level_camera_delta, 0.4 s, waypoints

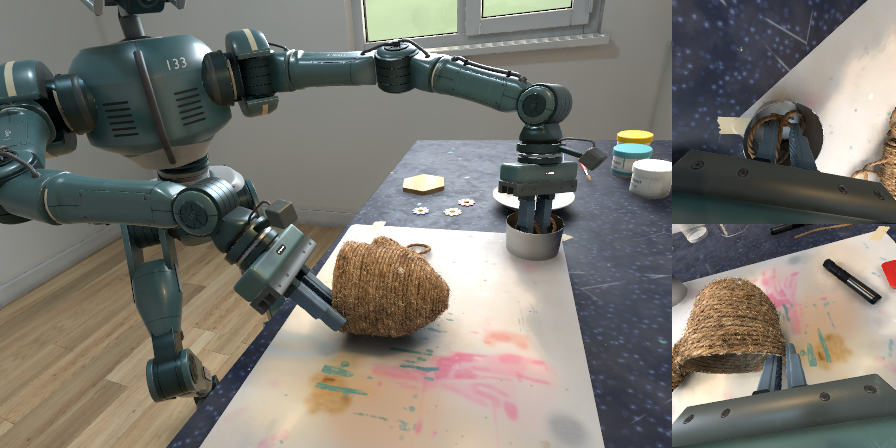R -40 332 407, 67 70 -22, -32 1 -95, 8. L 284 362 597, -9 97 -22, -95 -15 -26, 17. Camera 388, -6 45 89, 99 12 0

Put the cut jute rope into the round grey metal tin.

R501500501500500500499 L501496500497527494500
